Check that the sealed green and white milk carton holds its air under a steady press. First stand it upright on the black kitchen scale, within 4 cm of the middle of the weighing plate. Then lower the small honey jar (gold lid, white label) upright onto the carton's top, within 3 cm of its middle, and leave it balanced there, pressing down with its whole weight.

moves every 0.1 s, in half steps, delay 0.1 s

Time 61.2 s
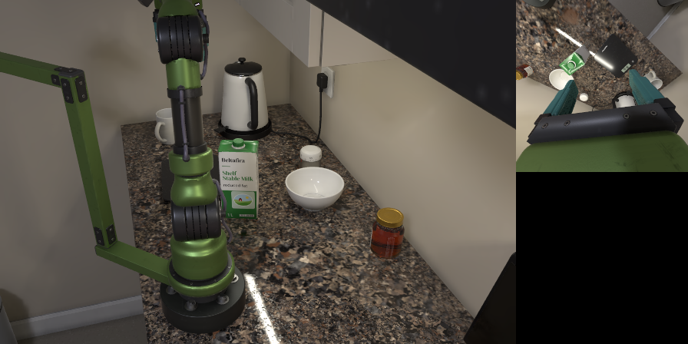C531 R459592530500600500413500549094e469560457

hold
R502512498502506500500
R506530494506516498500
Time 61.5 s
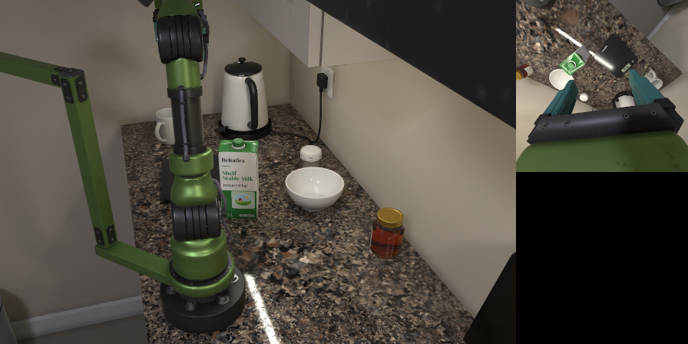C531 R459593530500600500414500551094e469560457

R506548488510530494500
R500562484512540490500
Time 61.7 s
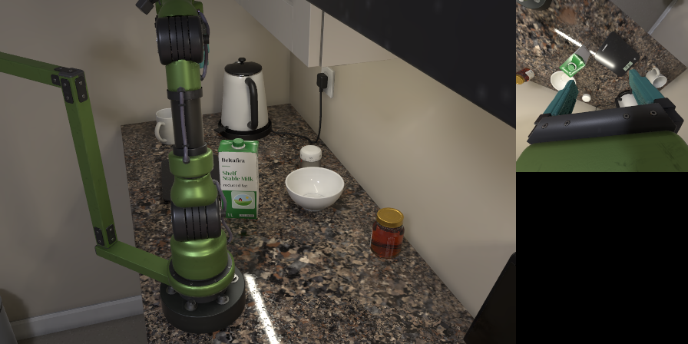C531 R460598529503600504420500559094e470559452

R498570482514548486500
R502570482514552484500
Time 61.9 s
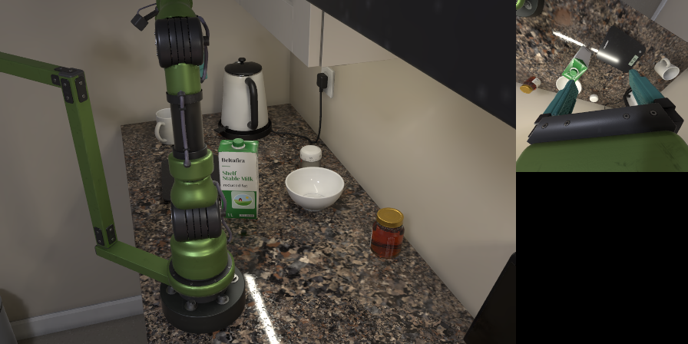C531 R460605527509599508431500572094e470559447

R512566482514552484500
R522564482512554484500
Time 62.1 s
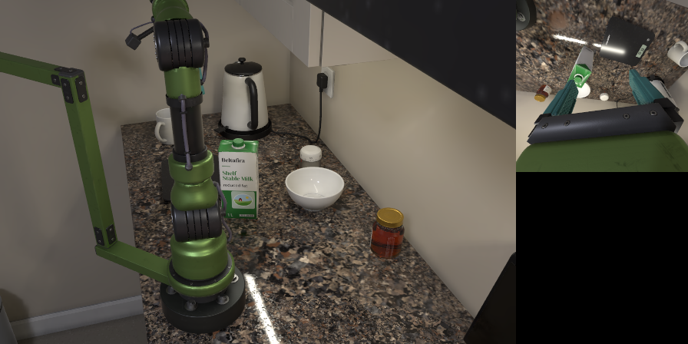C531 R461613525517598510446500584094e471559443

R532560482510554482500
R542554481508554480500
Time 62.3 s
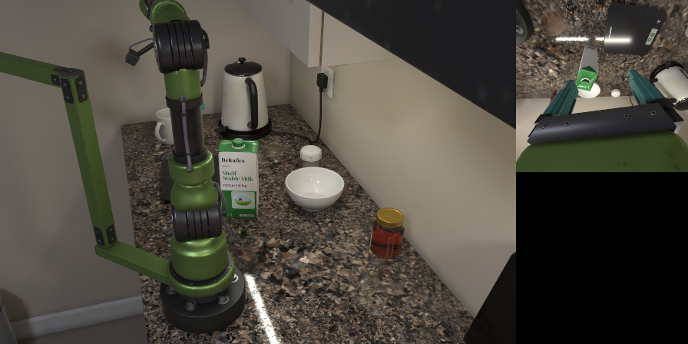C531 R464620523525596510464500593094e471559442

R552548483506552480500
R560544485502548482500
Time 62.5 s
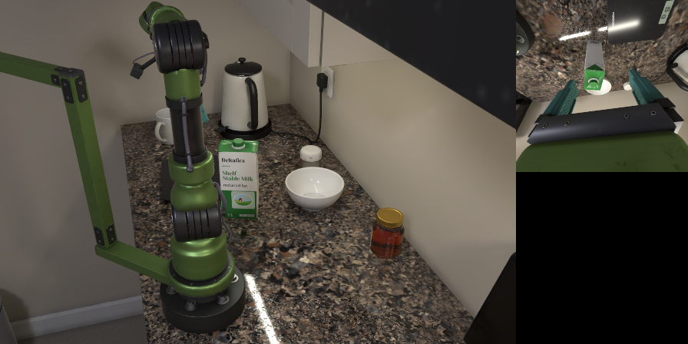C531 R469625521534594506483500599094e470559443

R558538489500542484500
R550532491500534488500
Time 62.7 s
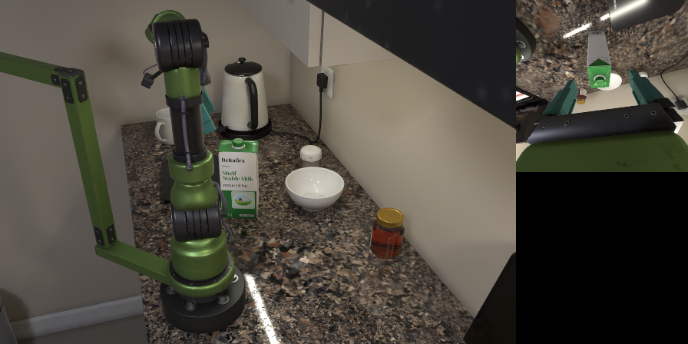C531 R476629519540592500499500600094e470559446

R538524494500522492500
R524518496
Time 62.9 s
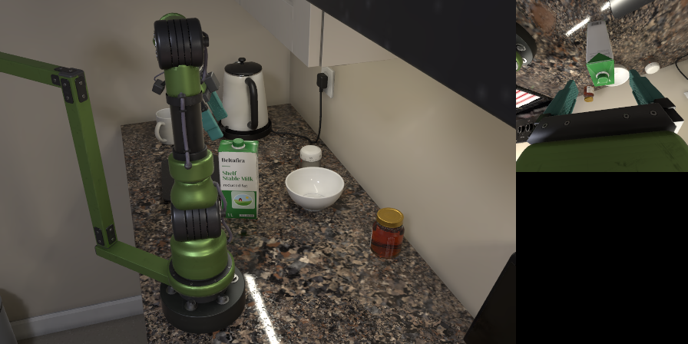C531 R480632519543590496508500600094e470559447

R512510498
R504504500
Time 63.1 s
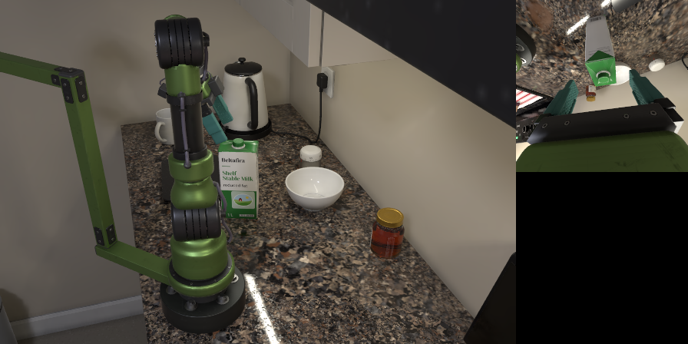C531 R482633518543590496509500600094e470559448

hold
hold
R508520500
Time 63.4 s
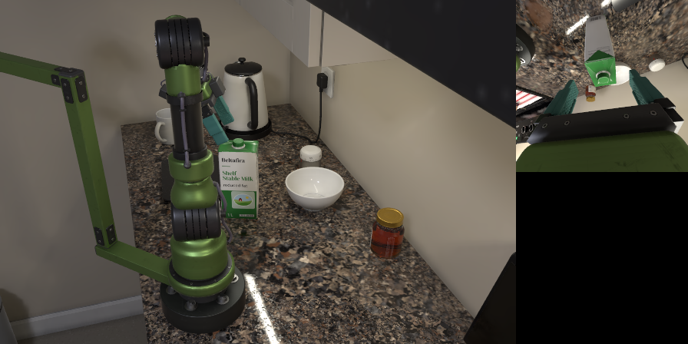C531 R482634519543590496509500600094e470559448

R518542500
R528560498
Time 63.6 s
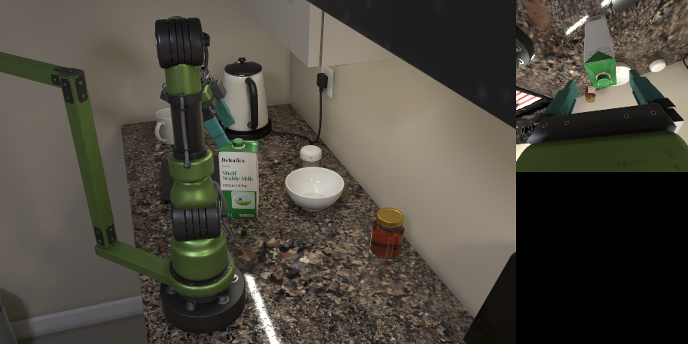C531 R484638518543590496509500600094e470559449

R532568498
R530564498
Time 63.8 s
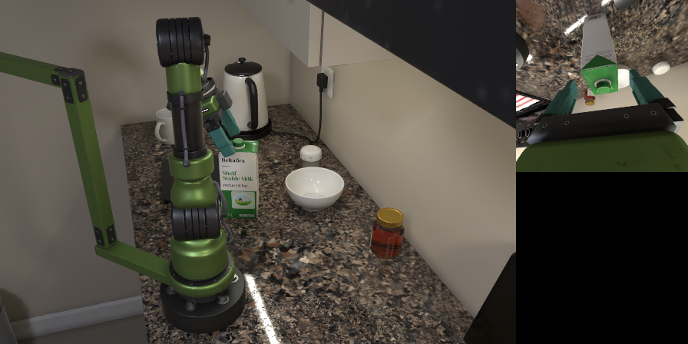C531 R487645518543590496509501600094e470559451

R524552498502498500460
R516536498502498500460
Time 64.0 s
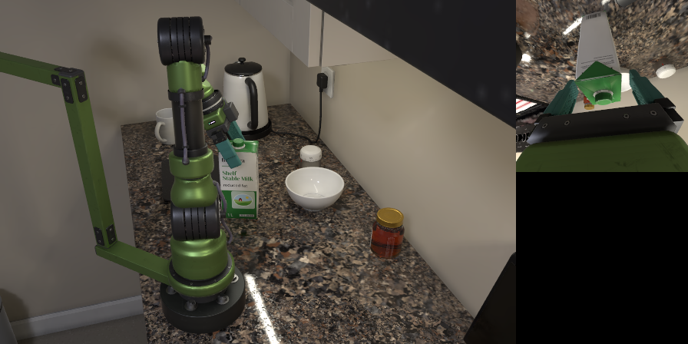C531 R490651518543590496508500600094e470560453

R512524500500500500460
R506512500
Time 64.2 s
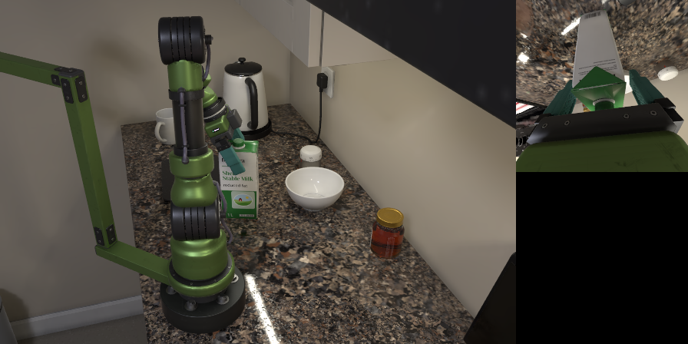C531 R491654518543590497508500600094e471560455

hold
R500500500500500500467
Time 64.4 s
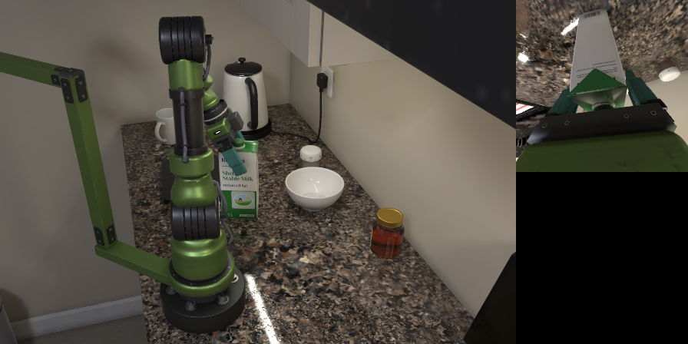C531 R491655518543590496508500600067e471560455

hold
hold
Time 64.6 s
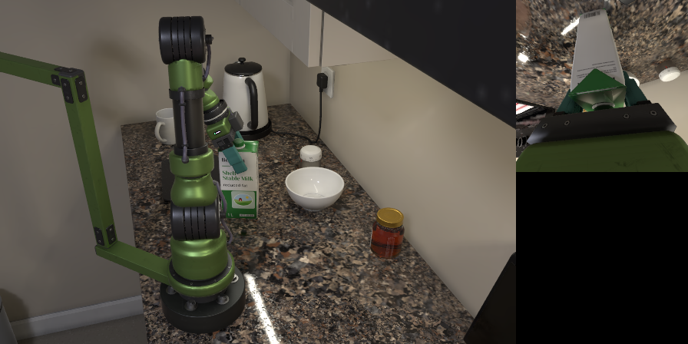C531 R491655518543590496508500600063e471560455

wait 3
R500488500
R500474500
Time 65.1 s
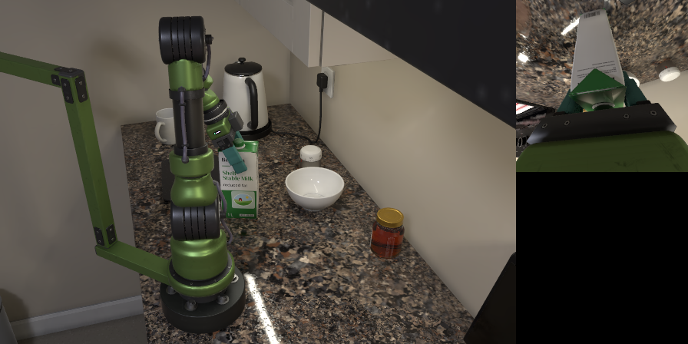C531 R491655518543590496508500600062e471560455

R500456502
R500448502
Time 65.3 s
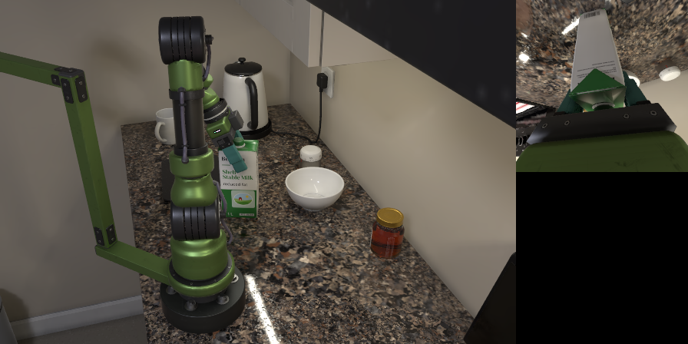C531 R492652518543590496508501600062e471559453

R498448502
R498460502
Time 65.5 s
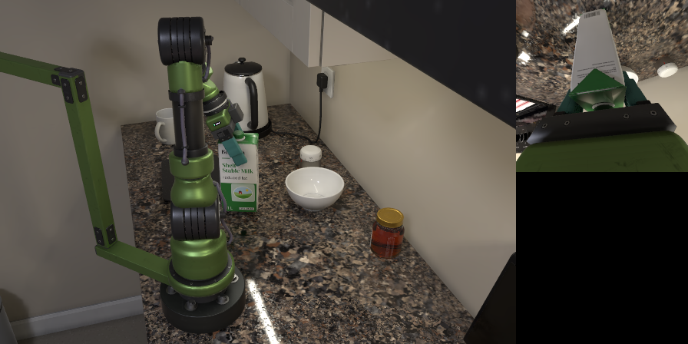C531 R492647518543590496508501600062e471559450

R498478502
hold
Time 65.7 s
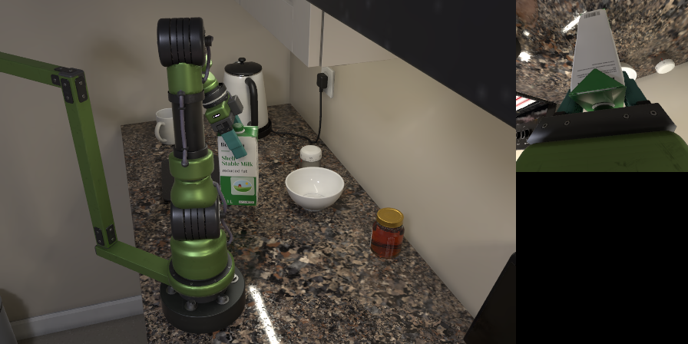C531 R491643518543590496508500600062e471559449

R498494500
hold
R498494504
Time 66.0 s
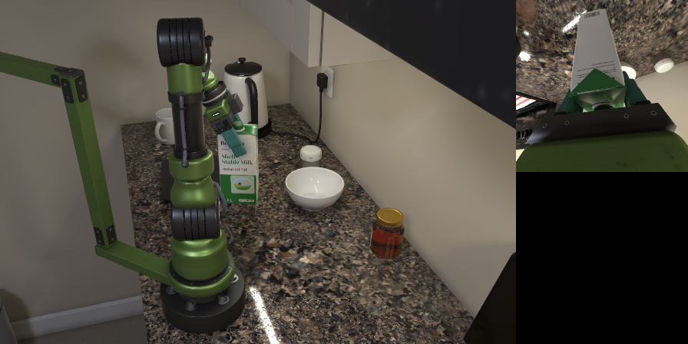C531 R491643518543590496508500600062e471559449

R488492516
R476488530
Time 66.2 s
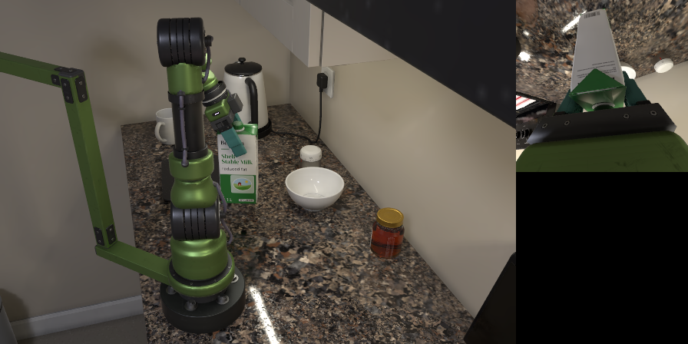C531 R491643519543590496508500600062e471559451

R461486549
R449486561
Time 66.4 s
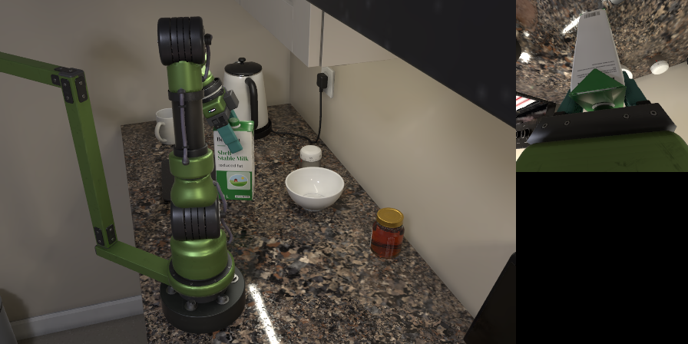C531 R487642524543590496508501600062e470560455

R435488569
R427488573
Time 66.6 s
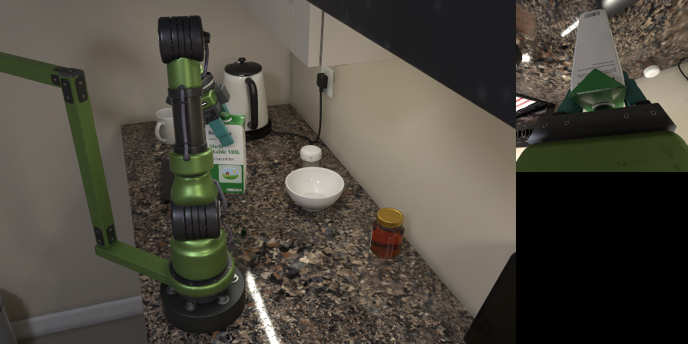C531 R480641531543590496508501600062e468562462

R423490573
R425492569
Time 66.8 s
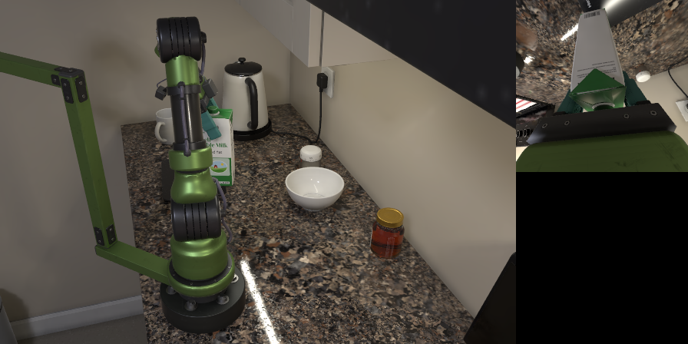C531 R472641539543590496509501600062e466565470

R431500561502500500500
R441510551
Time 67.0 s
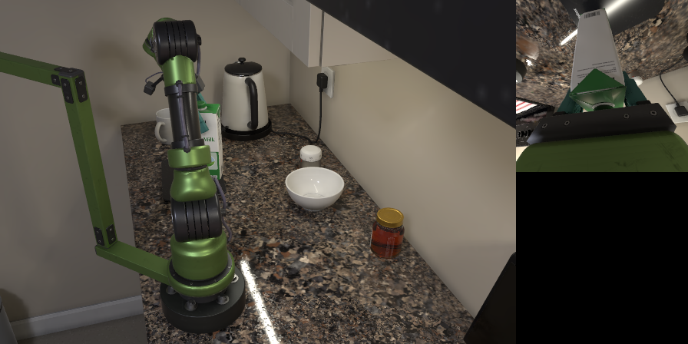C531 R464641546543590496509501600062e463568477

R458522535
R476530520
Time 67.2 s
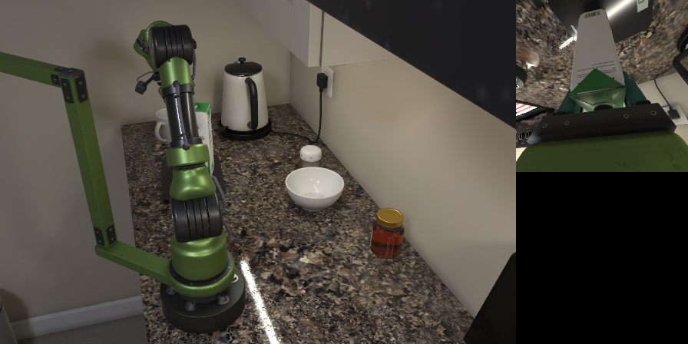C531 R459644550543590496509500600062e460571482

R490528508
R496518502
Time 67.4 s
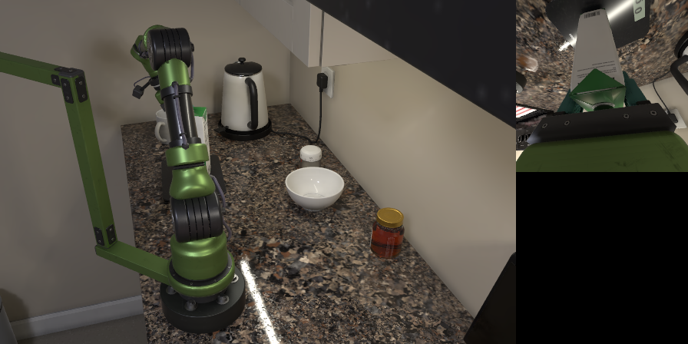C531 R458648551543590496509500600062e459573484

R498510500
R500508500500500500532
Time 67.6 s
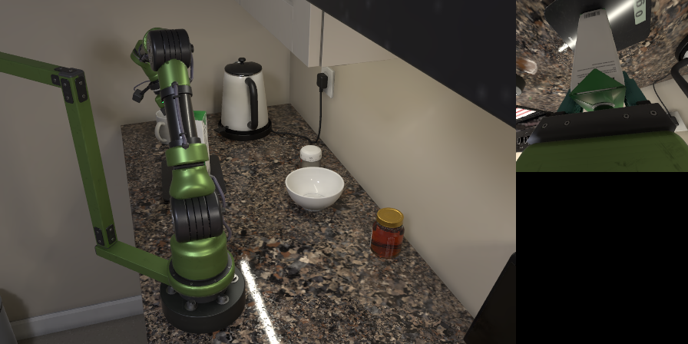C531 R458650551543590496508500600062e459573484

hold
hold
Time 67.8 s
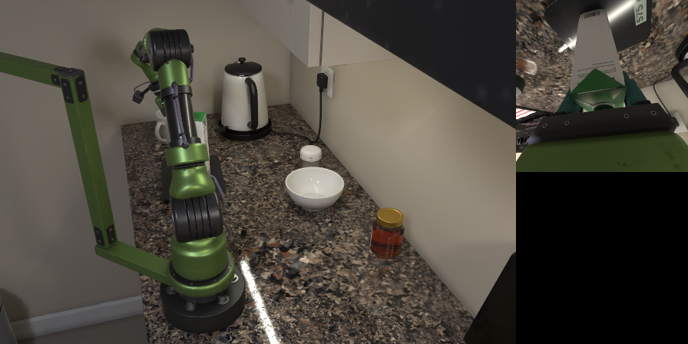C531 R458650551543590496508500600062e459573484

hold
hold
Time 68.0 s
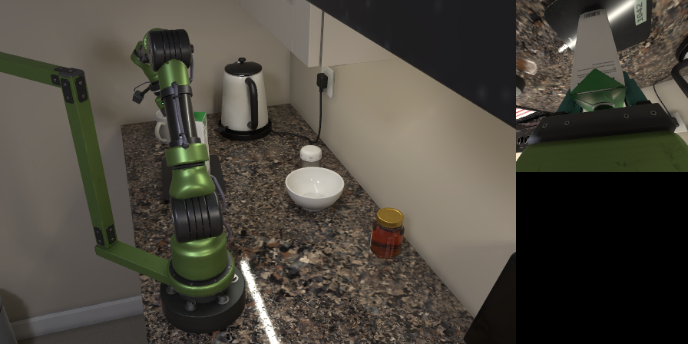C531 R458650551543590496508500600078e459573484

hold
hold
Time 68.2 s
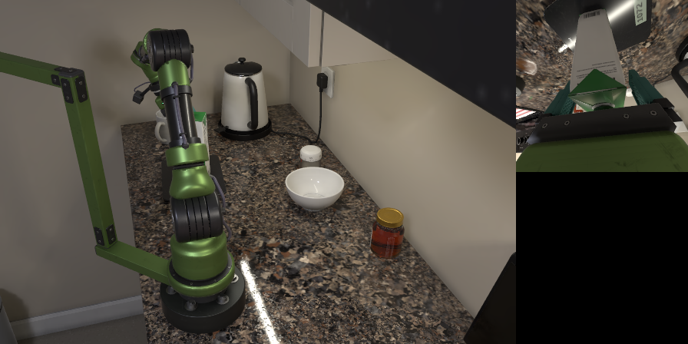C531 R458650551543590496508500600094e459573484

hold
hold
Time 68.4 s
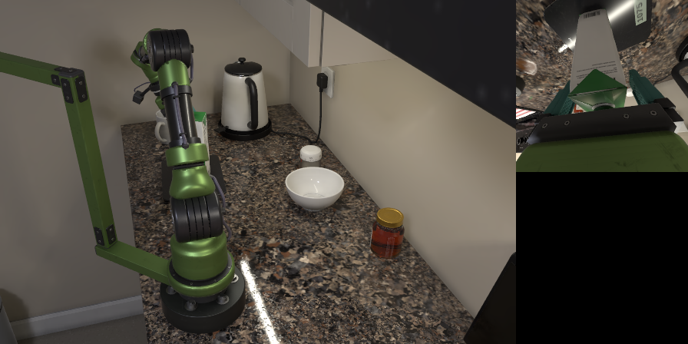C531 R458650551543590496508500600094e459573484

hold
R490480500
R480458502
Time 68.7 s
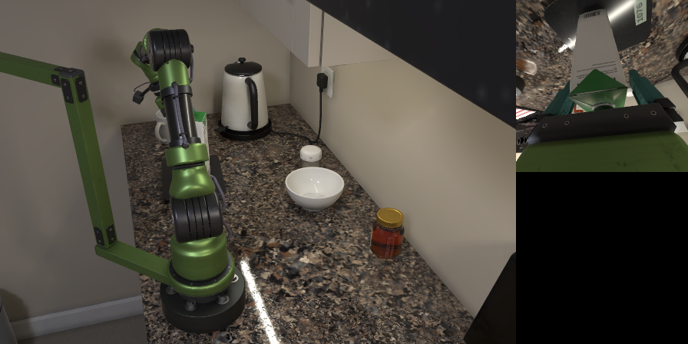C531 R458650551543590496509500600094e459573484

R470436502
R466426500
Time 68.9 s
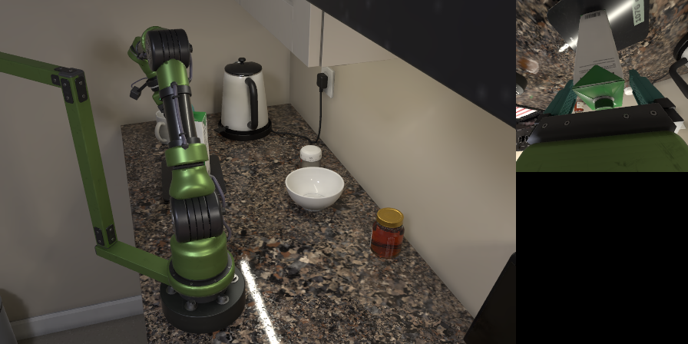C531 R455644551543590496509500600094e458573483

R470430494
R484438482
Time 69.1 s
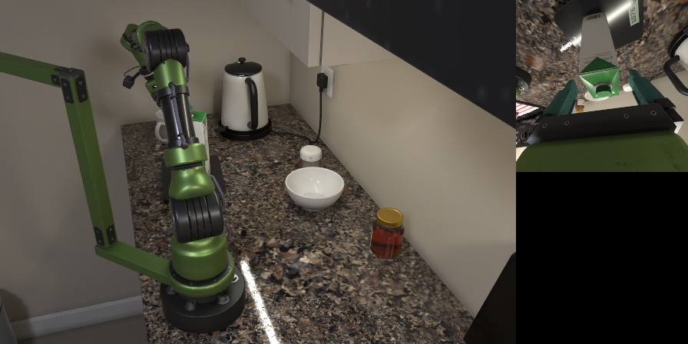C531 R451636551543590497508500600094e456572482

R503444458500500498500
R521446434500502496500
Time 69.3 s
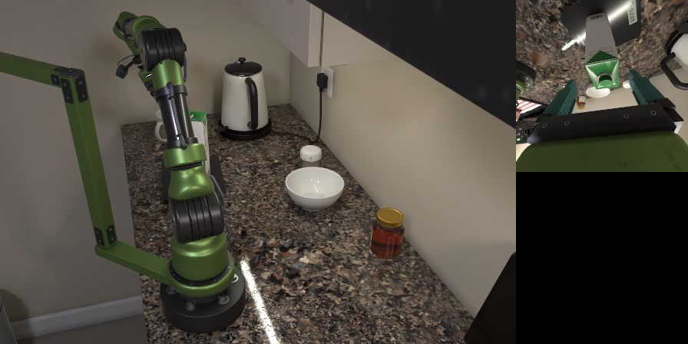C531 R450629549543590497508500600094e457570478

R537452420
R547458413498500496500
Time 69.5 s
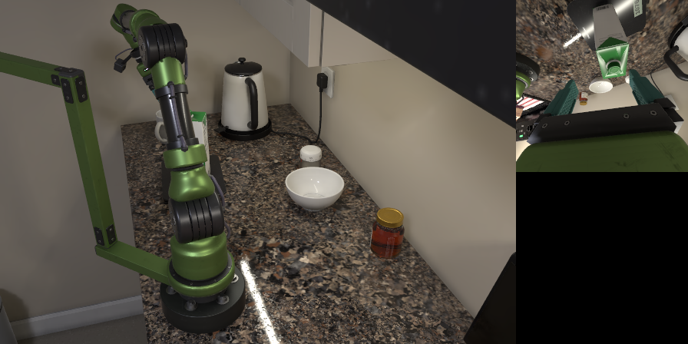C531 R453624541545589497509499600094e460565469

R555466411498500496500
R559474411498502496500
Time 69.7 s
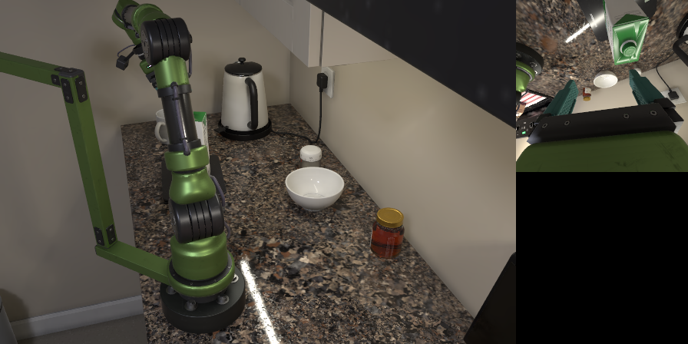C531 R458619531546589496508500600094e464561460

R565480411498502496500
R569484413498502494500
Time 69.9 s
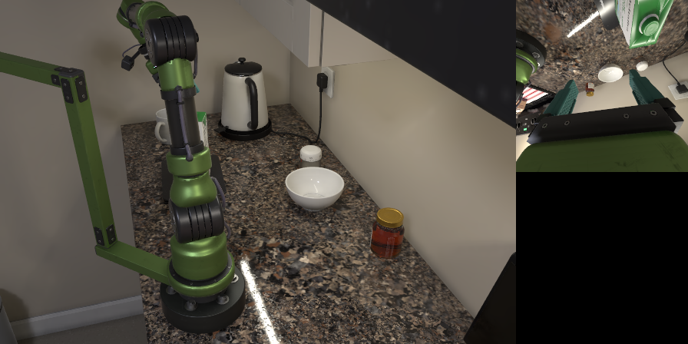C531 R465617522547588496509500600094e468559449

R571490417498502494500
R575496419498502494500
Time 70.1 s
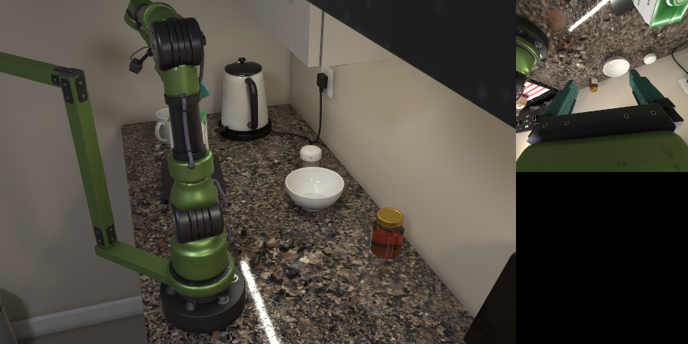C531 R472615512549587496510500600094e472559439

R579500423
R583506425500502496500
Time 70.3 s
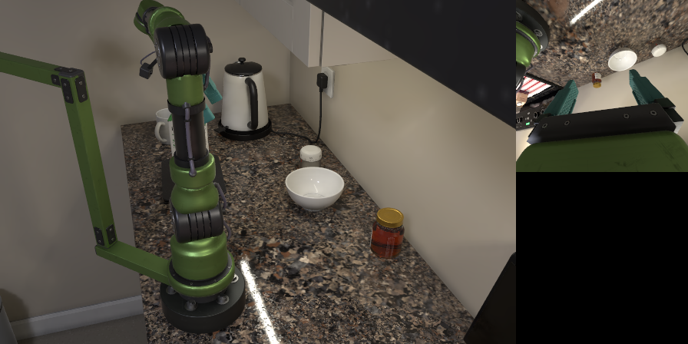C531 R480615504550586495510500600094e474559430

R585512431500502494500e525518422
R587518435498502494500e521520430
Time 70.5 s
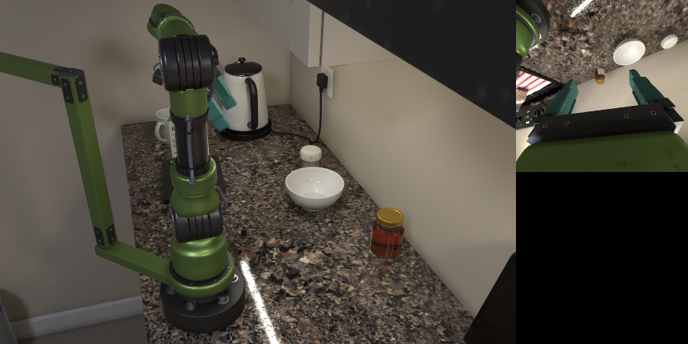C531 R489616496551586495511499599094e477561421

R589524441498502494500e513522438
R593530445498502494500e507522446
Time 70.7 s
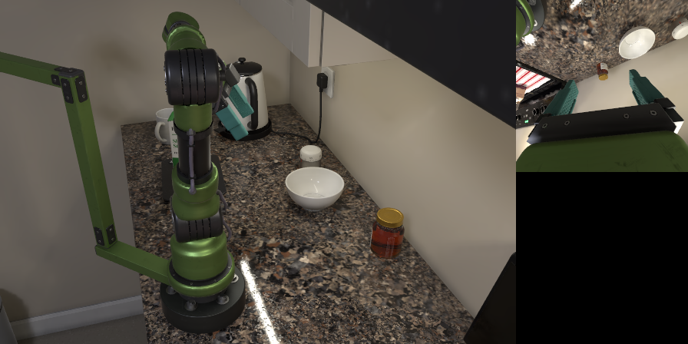C531 R499618489553585494511500599094e479564414

R593536453498502494500
R593542461500502494500
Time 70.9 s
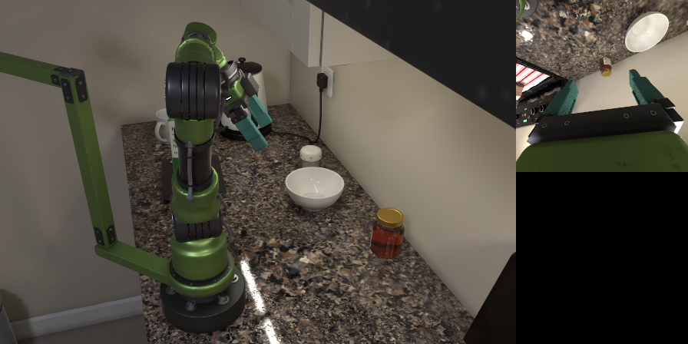C531 R509621483554584494512500599094e479566409

R594548467500500494500
R592554475500500494500e502500500
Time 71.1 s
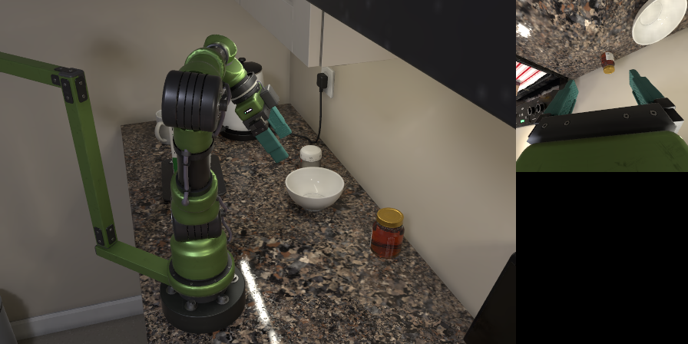C531 R519626479556583493512500599094e478567406

R592558483e504490520
R590562491498502496500e505482542
